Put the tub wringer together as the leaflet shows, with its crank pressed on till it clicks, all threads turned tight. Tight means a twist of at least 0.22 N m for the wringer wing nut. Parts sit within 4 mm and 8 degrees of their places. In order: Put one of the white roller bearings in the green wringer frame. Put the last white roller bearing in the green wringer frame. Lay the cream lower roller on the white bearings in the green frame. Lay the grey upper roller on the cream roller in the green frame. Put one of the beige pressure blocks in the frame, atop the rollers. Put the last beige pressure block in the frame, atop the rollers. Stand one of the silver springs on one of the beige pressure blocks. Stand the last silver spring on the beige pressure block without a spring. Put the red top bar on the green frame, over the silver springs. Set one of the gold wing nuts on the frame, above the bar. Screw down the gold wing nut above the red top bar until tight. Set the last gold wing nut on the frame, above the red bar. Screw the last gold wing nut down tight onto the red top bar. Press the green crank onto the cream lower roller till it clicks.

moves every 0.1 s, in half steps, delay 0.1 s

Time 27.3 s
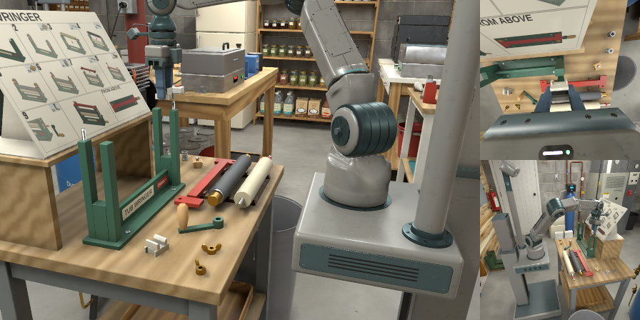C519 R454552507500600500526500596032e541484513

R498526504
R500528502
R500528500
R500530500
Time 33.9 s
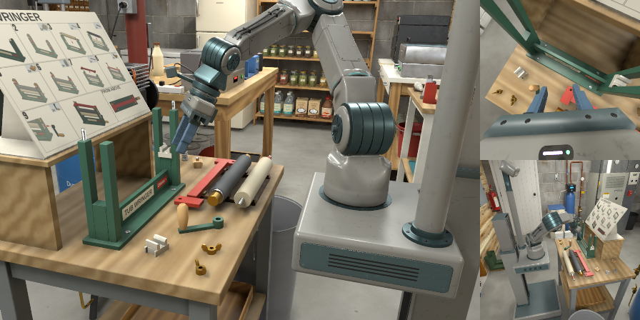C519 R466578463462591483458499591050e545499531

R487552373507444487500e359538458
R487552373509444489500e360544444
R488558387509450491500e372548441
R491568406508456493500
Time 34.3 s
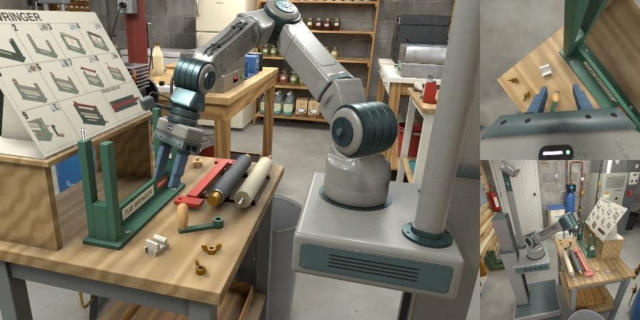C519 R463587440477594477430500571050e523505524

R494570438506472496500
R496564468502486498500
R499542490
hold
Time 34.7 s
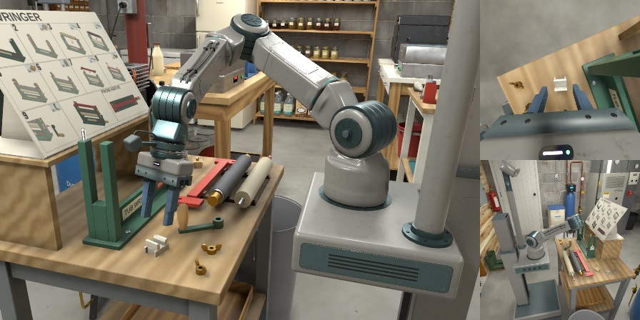C519 R462601426486596477416500554050e505513514

R500502502
hold
hold
hold
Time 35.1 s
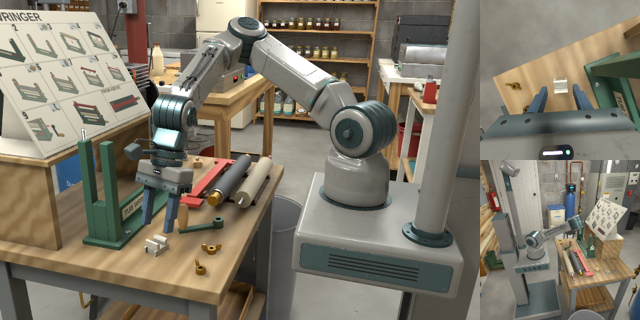C519 R462603426485596477416500554050e505515514

R496524496
R493548492500500502500
R494562494
R500554496
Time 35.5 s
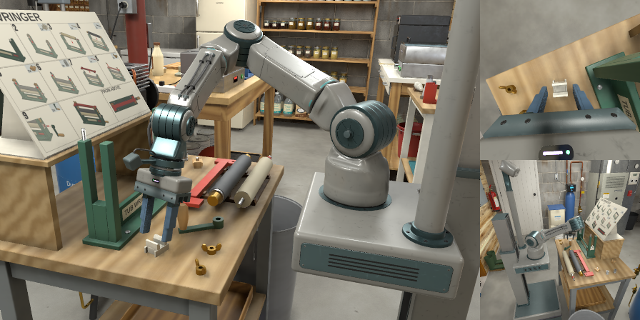C519 R461609425485596477416500554050e503517513

R500532500
R500512500
hold
R500500500500500500478
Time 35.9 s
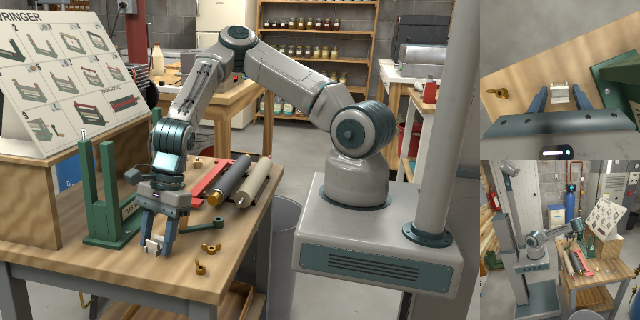C519 R461615425485596477416500554050e500520512

R500500500
hold
hold
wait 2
R500472500500506500500
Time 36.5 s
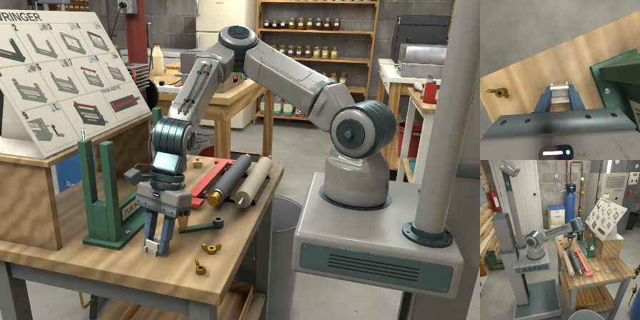C519 R461615425485596477416500554032e500520512

R498440500500516500500
R494402504500532500500
R491382509500548500500e547422489
R485366513500562500500
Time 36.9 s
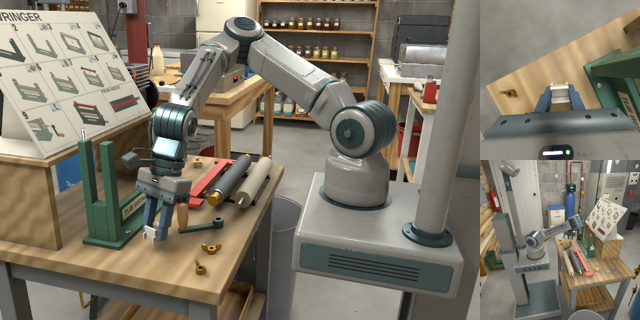C519 R460605426482596479422499563032e504513511

R479362516500570498500
R475360516500576498500
R471362516500580498500e553418450
R459368517502580500500e540434443
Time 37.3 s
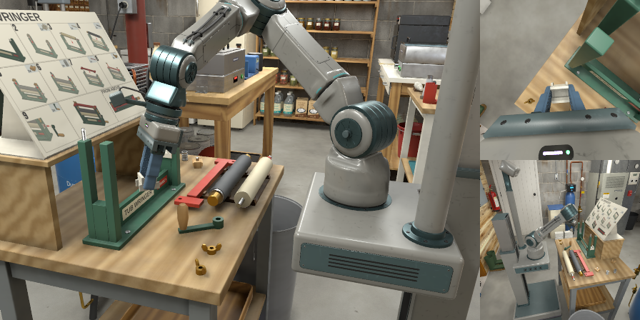C519 R456573429474596491466500594032e519490503

R443378518502576500500
R419406512500562500500
R404438507500546500500
R414482506500530500500
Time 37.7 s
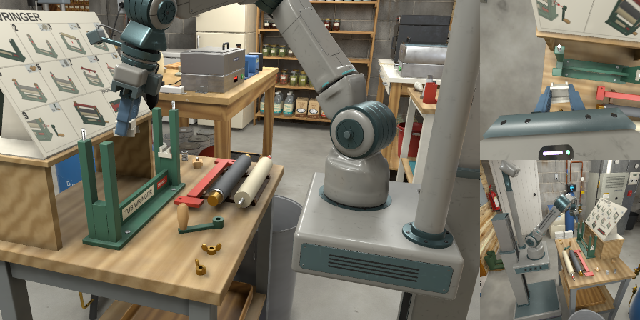C519 R443551432473596504515500599032e517485491

R442510504500518500500
R474516502500508502500
hold
hold
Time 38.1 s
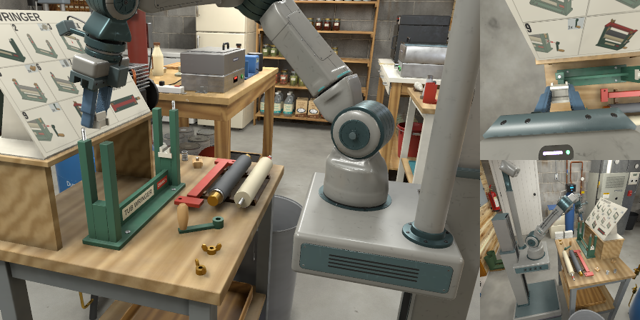C519 R432551432474596508526500596032e512488487

hold
R498512504502500502500
R498520506
R498528504
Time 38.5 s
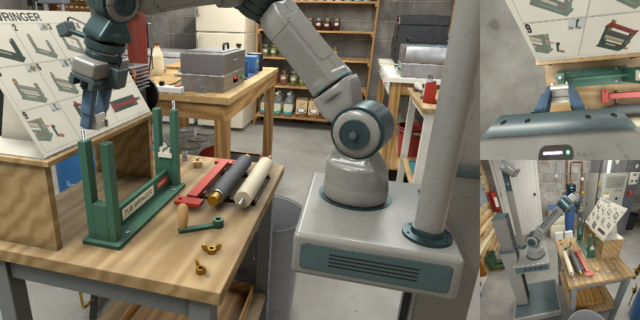C519 R432552433473596509526499596032e512488488

R498528502
R500530500500500502500
R500528500
R500528500
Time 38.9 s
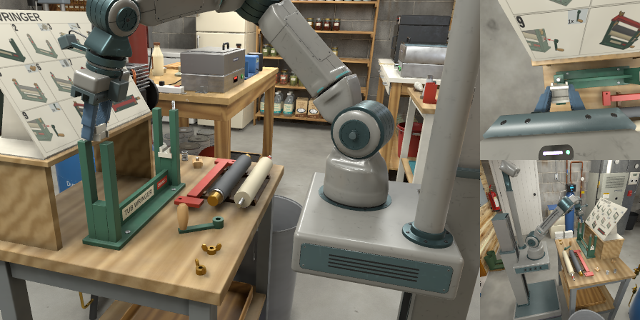C519 R432558433472596509526499596032e511489488

R502528500
R502518500
hold
hold
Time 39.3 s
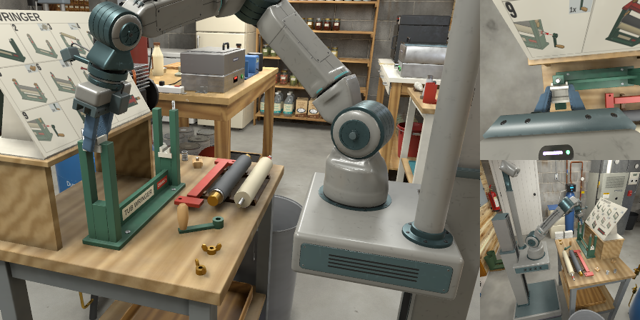C519 R432563433472596509526499596032e510490489

R502514500500500498509
R500528500
R500532500
R500522500500500504500
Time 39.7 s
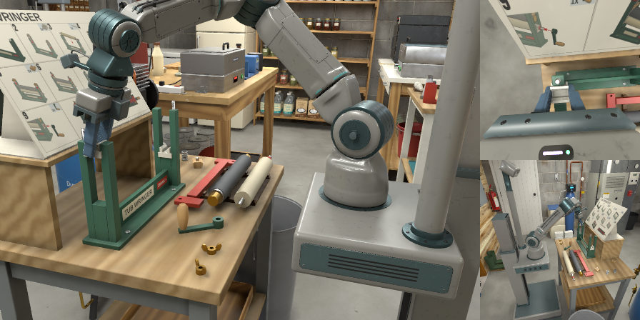C519 R432567433473596509526499596032e508491489

R500516500503500518500
R498512500508500535500
R498512500513500549500e536458471
R498510500516500553500e526470476
